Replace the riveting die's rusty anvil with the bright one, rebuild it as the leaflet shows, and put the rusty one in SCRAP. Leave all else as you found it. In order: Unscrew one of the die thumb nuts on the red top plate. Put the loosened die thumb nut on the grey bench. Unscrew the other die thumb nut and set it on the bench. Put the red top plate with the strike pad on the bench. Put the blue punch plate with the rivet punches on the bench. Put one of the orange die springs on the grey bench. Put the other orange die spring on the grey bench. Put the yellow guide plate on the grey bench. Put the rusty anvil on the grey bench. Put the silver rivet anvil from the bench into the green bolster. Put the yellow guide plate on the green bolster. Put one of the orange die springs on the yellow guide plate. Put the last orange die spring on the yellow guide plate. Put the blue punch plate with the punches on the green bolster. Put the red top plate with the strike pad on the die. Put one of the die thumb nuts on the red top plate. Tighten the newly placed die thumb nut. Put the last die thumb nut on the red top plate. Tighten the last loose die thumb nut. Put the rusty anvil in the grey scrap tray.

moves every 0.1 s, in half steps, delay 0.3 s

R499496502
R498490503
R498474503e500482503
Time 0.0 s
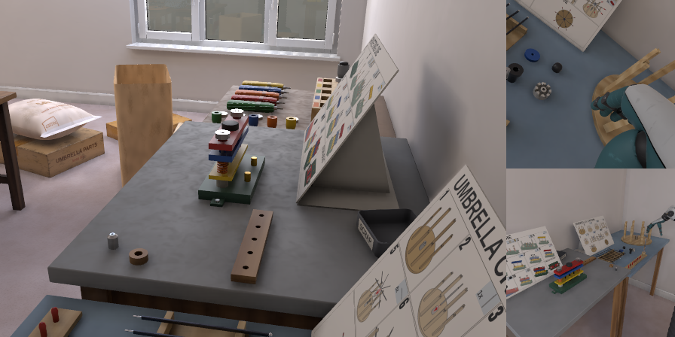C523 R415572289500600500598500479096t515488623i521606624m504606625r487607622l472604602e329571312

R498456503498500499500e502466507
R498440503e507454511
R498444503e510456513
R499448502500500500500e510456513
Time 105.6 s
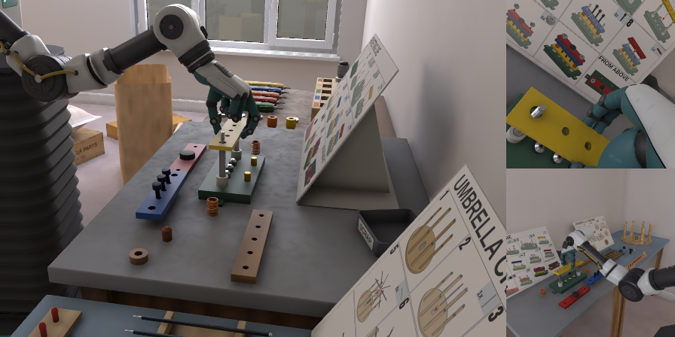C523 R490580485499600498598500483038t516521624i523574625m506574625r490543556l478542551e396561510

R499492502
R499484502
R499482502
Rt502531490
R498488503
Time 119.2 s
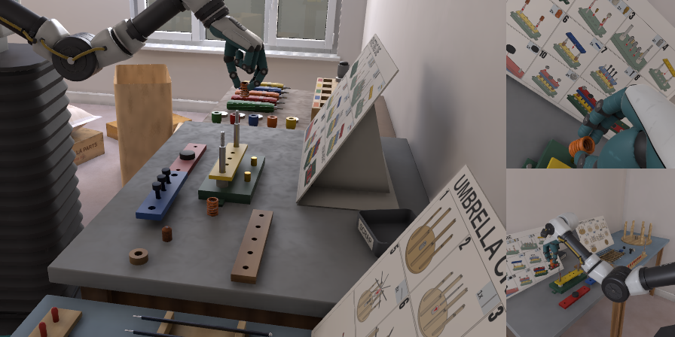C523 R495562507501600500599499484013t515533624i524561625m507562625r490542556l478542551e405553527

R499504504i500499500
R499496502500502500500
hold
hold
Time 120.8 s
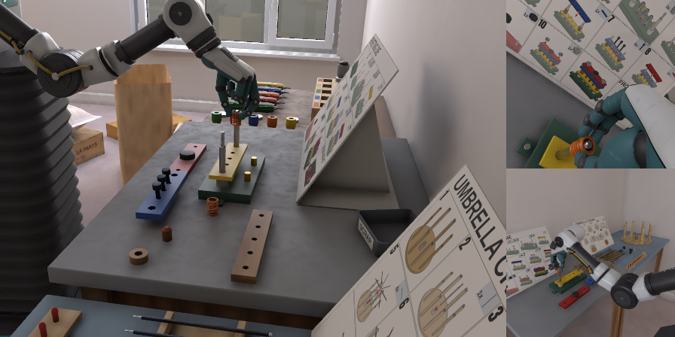C523 R492576502500600500599500484014t515533624i523561625m506562625r490542557l478542552e399561521

R499518502
R499540502
R498550503
R498546503t500504499m500497499
R499526502t500501500i500499500m500499500
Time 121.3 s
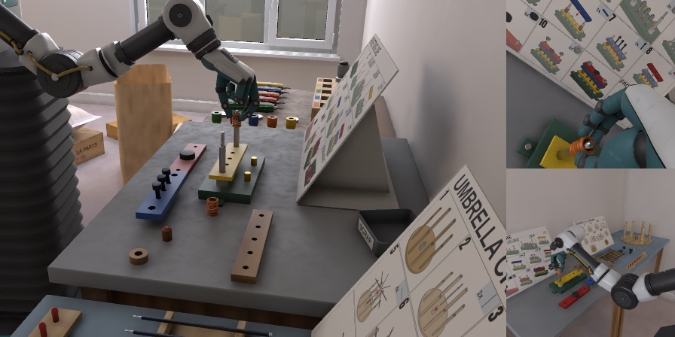C523 R492577502500600500599500484014t515533624i523561625m506562625r490542557l478542552e398562521

R497508500t500499500i500501500m500501500
Rt500497500i500504500m500503500
Rt500495500i500506500m500505500
Rt500493500i500507500m500507500r500499504l500500502
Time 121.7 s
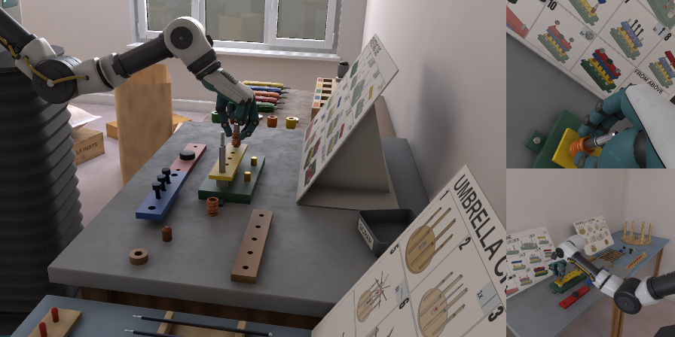C523 R492587503500600500599500484014t515532624i523561625m506562625r490542557l478542552e395565522

Rl501498505
hold
Ri500501500r500500502l500500503
Rt500499500r500500502l500500502
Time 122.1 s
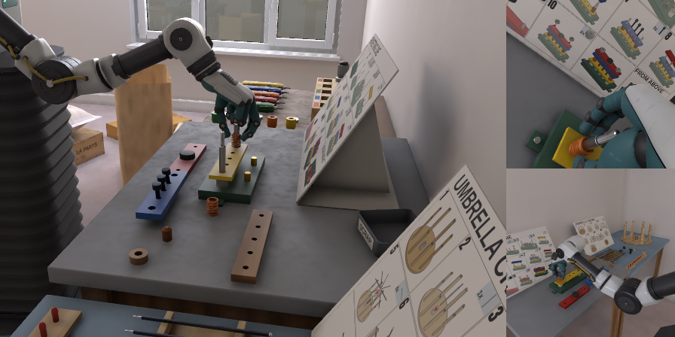C523 R492587502500600500599500484025t515527624i523567625m506567625r490542558l478542552e395565522

R498490503r500500502
R498466503r500500502l500500501
R499438502r500500502l500500501
R499414502
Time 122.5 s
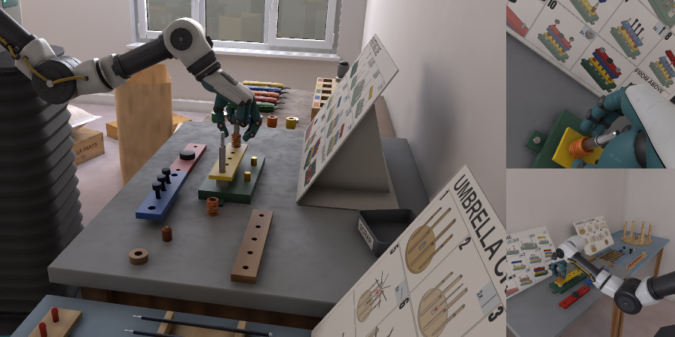C523 R492587502500600500599500484031t515524624i523570625m506570625r490541563l479540558e395565522

R498404496t500498500i500502500m500502500r500499501
R492422465r500499501l500499501
R487448430
R483474409
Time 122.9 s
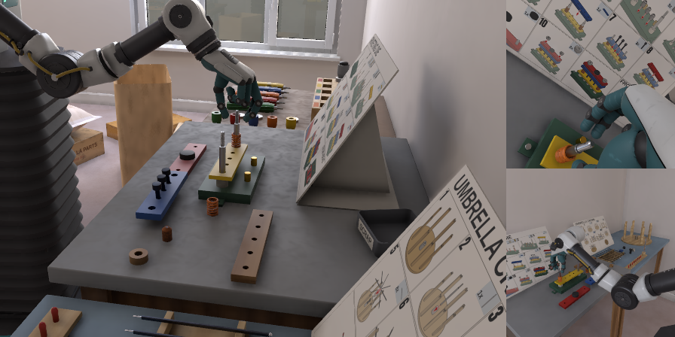C523 R492574502500600500599500484032t515523624i523570625m506570625r490541565l478540559e398562521

R483484402l501500500
R483490402
R482494404
R482504404
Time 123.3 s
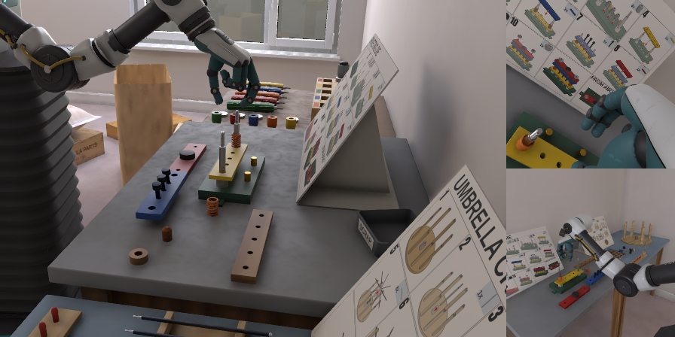C523 R490565487500600500599500484035t514522624i524572625m506572625r490540566l478539560e400557511

R482514407
R484530411
R487546420
R489568437
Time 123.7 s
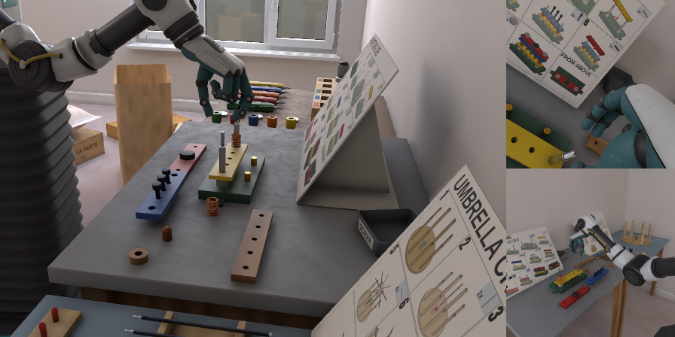C523 R487566466500600500599500484035t514522624i524572625m506572625r490540566l479539559e397553496

R489578456
R493576477
R496562489
R497536500
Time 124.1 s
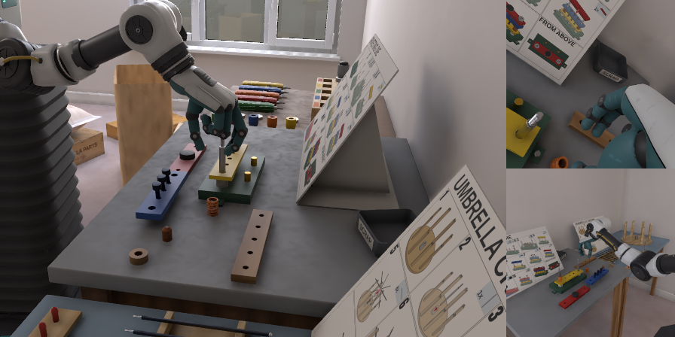C523 R484578451500600501599500484035t514522624i524572625m506572625r490540566l479539559e392551488

hold
hold
hold
R496520502t501501500
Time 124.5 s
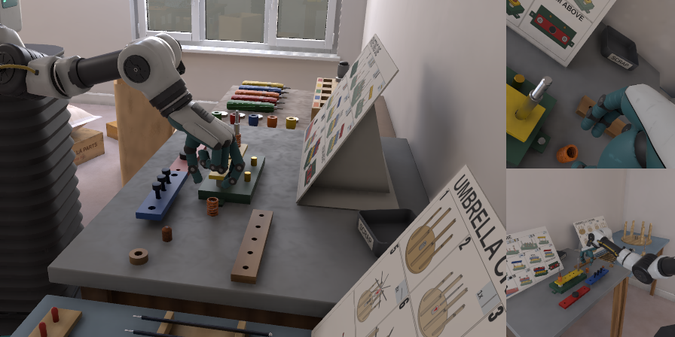C523 R484589448500600500599500484035t514522624i524572625m506572625r490540566l479539559e390554487

R494542501t501505500i500498500m500497500r500500499l500500499
R496550502t501500500i500501500m501500500r500500501l500500501
R499538502t500504500i500498500m500498500r500500499l500500499
R498520503t500499500i500499500m500499500r500500501l500500501
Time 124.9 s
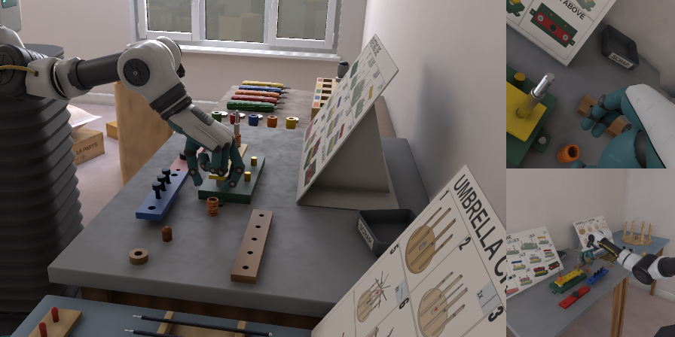C523 R484590448500600500599500484035t515522624i524572625m506572625r490540566l479539559e390554488

Rm500499500
hold
Rt500505500i500495500m500494500
Rt500511500i500489500m500489500
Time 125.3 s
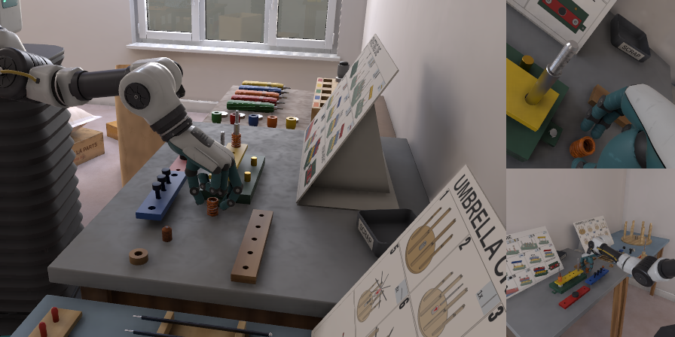C523 R484600448500600500599500484030t515525624i523570625m506570625r490540566l479539560e389556489

Rt500506500i500494500m500495500l500500499
Rt500505499m500498499r500500499
Rt500508498i500498499m500496498r500500497l501500497
Rt500508498
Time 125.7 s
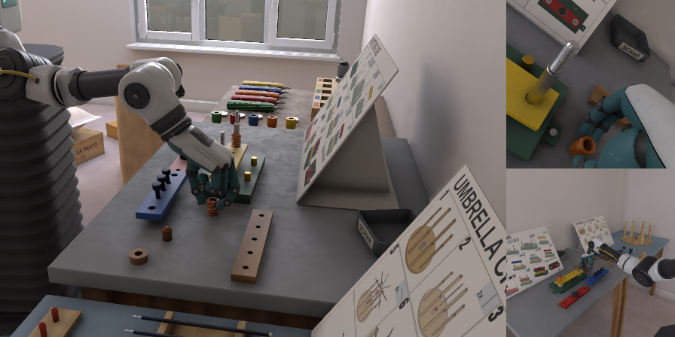C523 R484599448500600500599500484017t515530624i524563625m506562626r490540566l479539560e389556489

Rt500506498i499497499m500495498r500500497l501501497
Rt500506498i499496499m500495498r500500497l501500497
Rr500500497l500500498
Rt500507498r500500497l500500498
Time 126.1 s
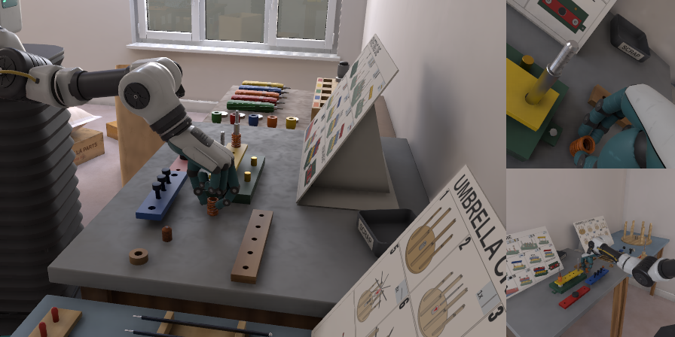C523 R484599448500600500599500484014t516533624i524562625m506562625r490540564l479539558e389556489

Rr500500497l500500498
R499490502l500501498
R499458502t500508498r500501498l500501498
R498420503r500501498
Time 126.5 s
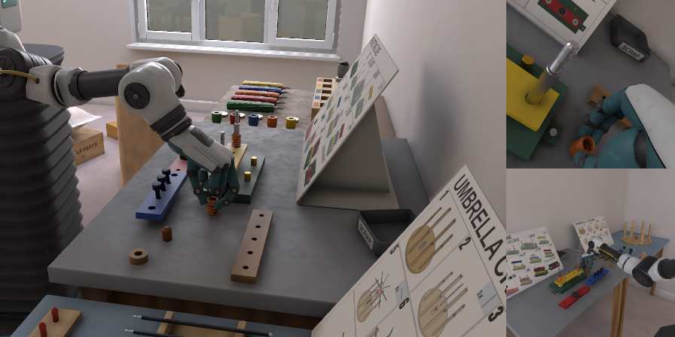C523 R484599448500600500599500484014t516533624i523561625m507562625r490540560l479540554e389556489

R498396503
R497394507r500501499l500501499
R500394513
R503398522
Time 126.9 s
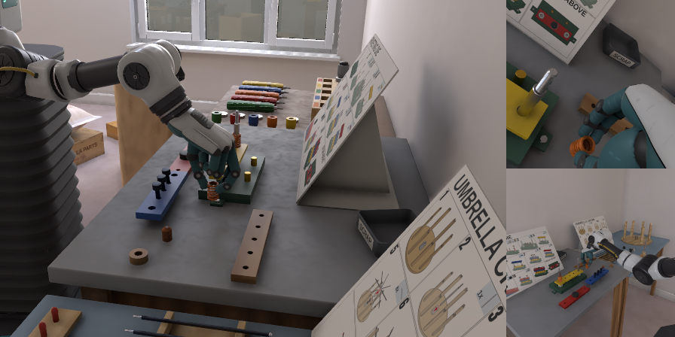C523 R484589448500600500599500484014t516533624i523561625m507562625r490541557l479541552e389555488

R505410542r499501499
R506430563
R509462582
R511490586
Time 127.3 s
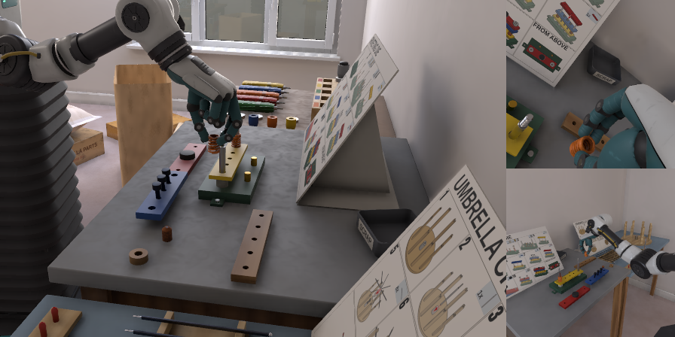C523 R484568451500600500599500483014t516533624i523561625m507562625r490542557l478541551e393550486

R507514559
R500522523
R498516503
hold
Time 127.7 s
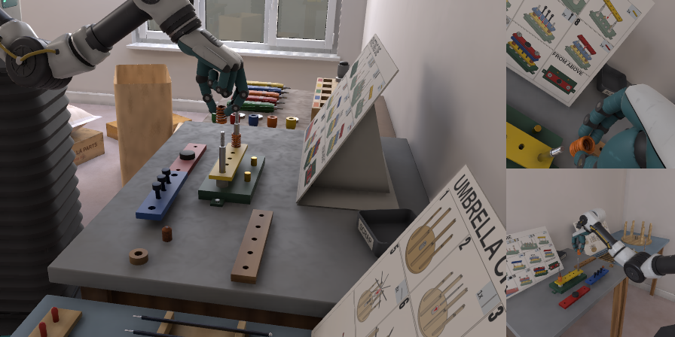C523 R487562467500600500599500484014t516533624i523561625m507562625r490542556l478542551e397551494

hold
hold
hold
hold
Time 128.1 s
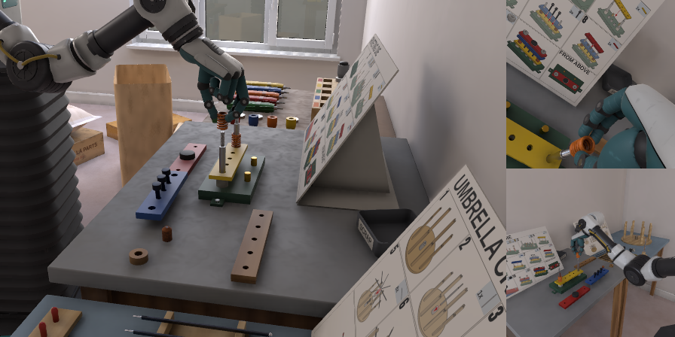C523 R487566468500600500599500483014t516533624i523561625m507562625r490542556l478542551e396553496

R499500502
R496506502
R496516502
R498526503
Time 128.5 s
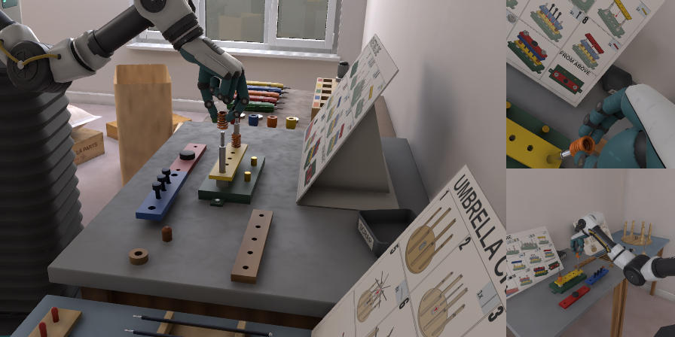C523 R487566468500600500599500484014t516533624i523561625m507562625r490542556l478542551e396553496

R498530503
R498530503
R497524500
R497516500
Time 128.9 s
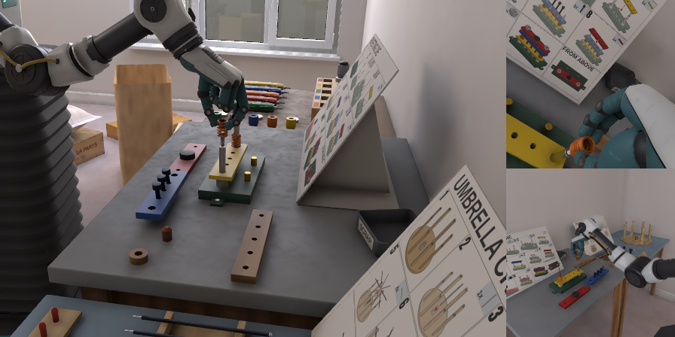C523 R487570468500600500599500484014t516533624i523561625m507562625r490542556l478542551e395555496

R499506502
hold
hold
hold
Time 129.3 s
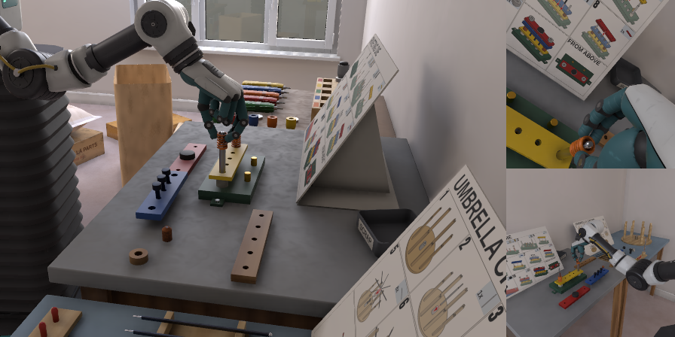C523 R487575468500600500599500484014t516533624i523561625m507562625r490542556l478542551e393557496

R496518502
R496540502
R498552503
R499546502t499506498i500497499m499496499r500501500
R498526503t500502500i500499500m500499500
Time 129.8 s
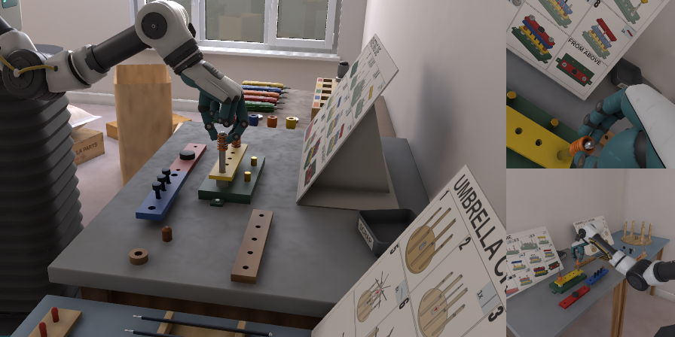C523 R487577468500600500599500484014t516533624i523561625m507562625r490542556l478542551e393558496

Rt500499500i500501500m500501500r500499500
Rt500497500i500504500m501503500r500499500
Rt500495500i500505500m500505500
R499496502t500493500i500507500m500507500r500500503l500500503
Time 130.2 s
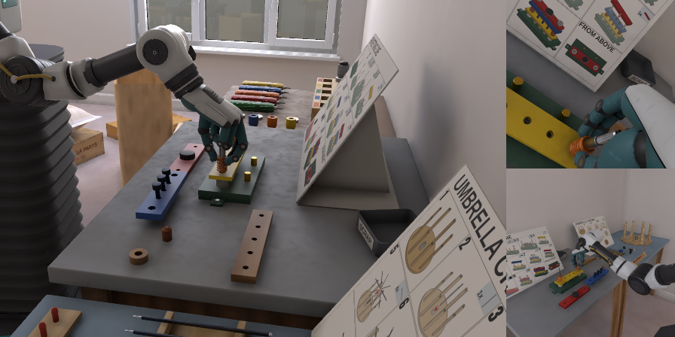C523 R487587468500600500599500484014t515533624i524561625m506562625r490543556l478542551e391561497

Rr500499504l500499503
Rt500496500r500499507l501498506
R498490503
R498466503r500500504l500500503
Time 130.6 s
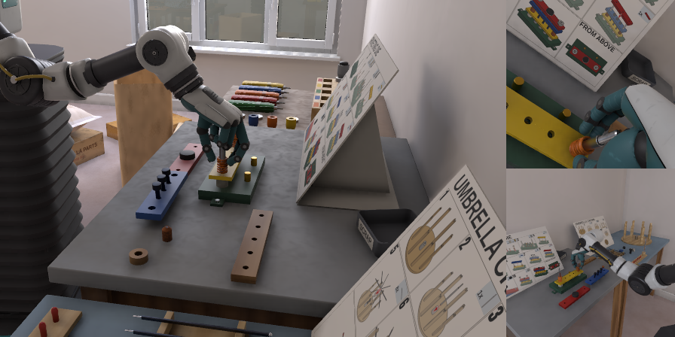C523 R487587468500600500599500484025t515527624i524567625m507568625r490542557l478541552e390561497

R499438502r500500502l500500502
R497412500r500500502
R491404498t500493500i500507500m500506500
R466420488t500490500i500510500m500510500
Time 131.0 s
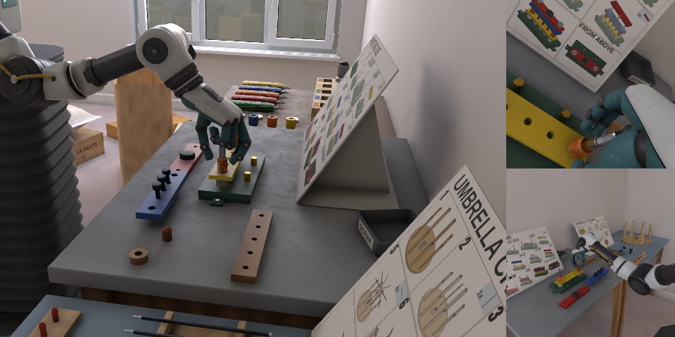C523 R487585468500600500599500484032t515524624i524570625m507571625r490541564l479540558e391560497

R436444474
R415478463
R409500460
R419532466
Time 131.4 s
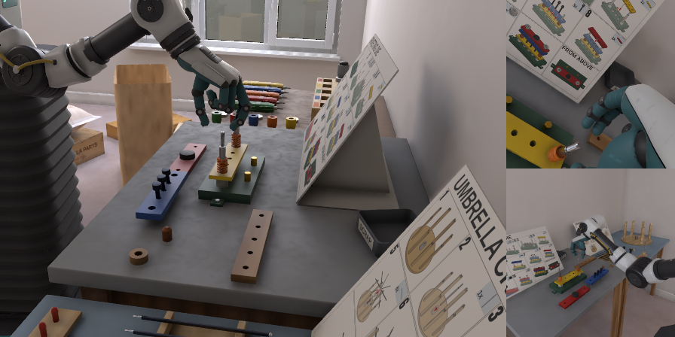C523 R484568467501600500599499483043t515518624i524576625m507576625r490541566l478539559e393556494

R435560476
R457582486
R478588493
R491574498
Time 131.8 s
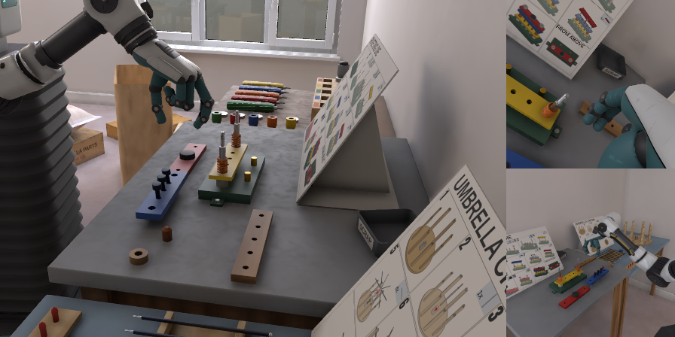C523 R467568459501600499599499484051t515514624i524580625m507581625r490541566l478539559e375559477

R497550500
R498524503
hold
hold
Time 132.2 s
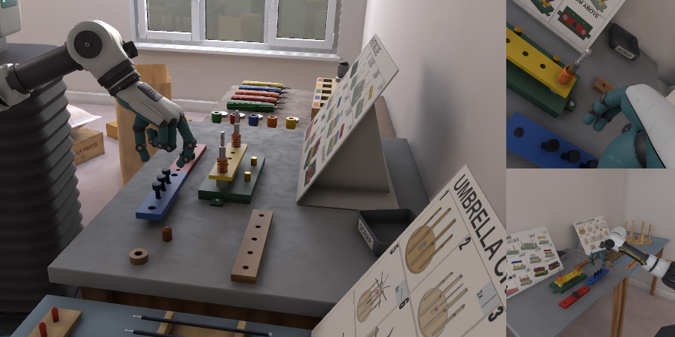C523 R461585457500600500599500484051t515514624i524580625m507581625r490541566l478539559e362563473

hold
R497514500500496500500
R496534499500492500500
R497550500
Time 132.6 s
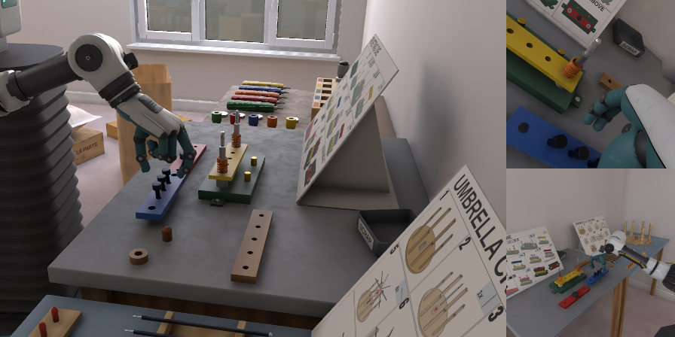C523 R461589457500600500599500484051t515514624i524580625m507581625r490541566l478539559e362564474

R499550502
R498532503
R498510503
hold
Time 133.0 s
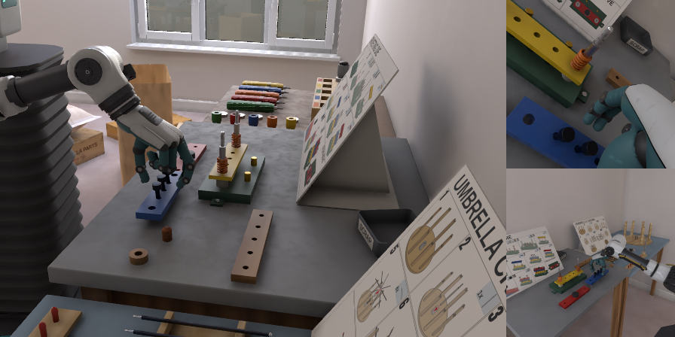C523 R461595457500600500599500487051t515514624i524580625m507581625r490541566l478539559e361565475

Rt500507500i500495500m500494500
Rt500513500i500488500m500488500
Rm500488500
Rt501507499i500498500m499498499
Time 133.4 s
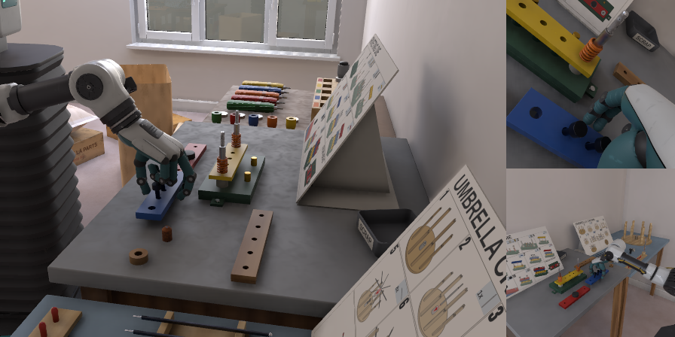C523 R461600457500600500599500487051t515514624i524580625m507581625r490541566l478539559e360567477

Rt502519495i499493498m499493496r500500497l501500498
Rt503531491i498488497m499488495
Ri498486497r500500497l501500497
Rt503530491i498484497m500484496r500500497
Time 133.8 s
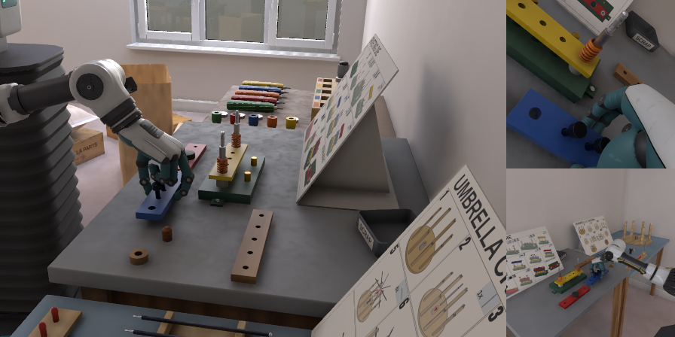C523 R461600457500600500599500487040t515519625i524574626m507574626r490541566l478539559e360567477

Rt502527492i499485497m500486496l500500498
Rt502521495i499489498m500489497r500500497l500500498
Rl500501498
R499490502r500501497l500501498
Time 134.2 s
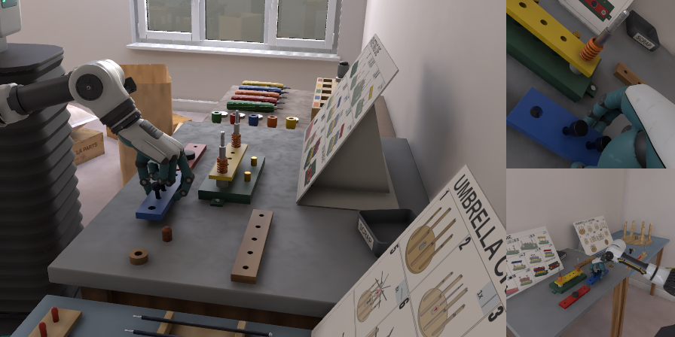C523 R461600457500600500599500487038t515521624i523574625m506574625r490540562l479539556e360567477

R499458502l500501498
R499420502
R503386505t502526493i499487497m499488496r500501498l500501498
R507378513t502528492i499486497m499486496
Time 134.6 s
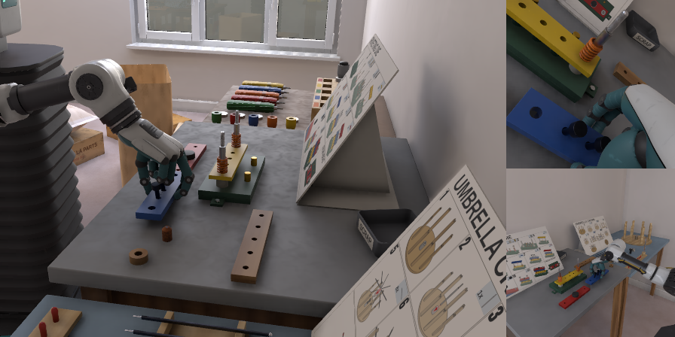C523 R461599457500600500599501487039t515521624i523574625m507574625r490541558l479541553e360567477

R520380526t503531490i499484496m499485495
R534396537r499501499
R553424555500502500500
R566446568
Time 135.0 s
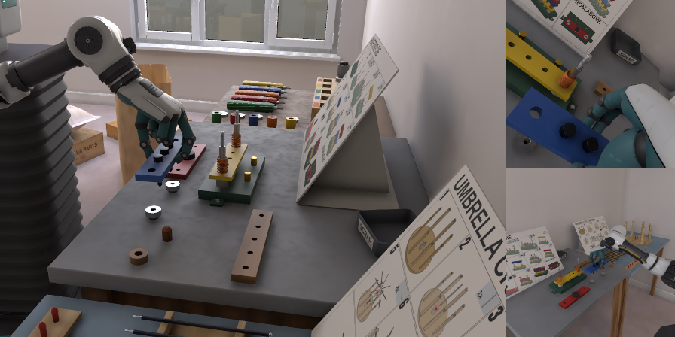C523 R462579458500600500599500487038t515521624i524574625m506574625r490542556l478542551e363561473

R571470577500502500500
R573482581498502499500
R572492580498502499500
R567496574498502499500
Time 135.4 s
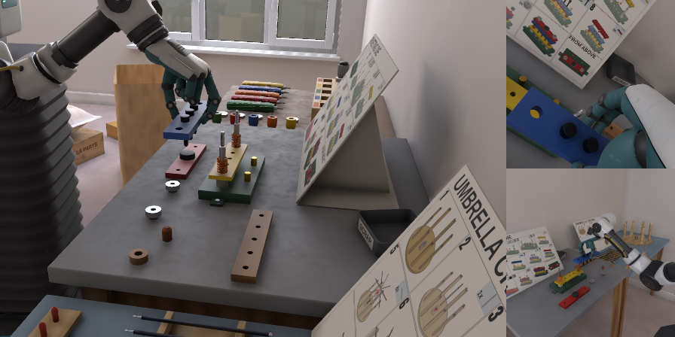C523 R474566469500600501599500486038t515521624i524574625m506574625r490543556l478542551e382560485

R539510547
R513518518
R497514500
hold
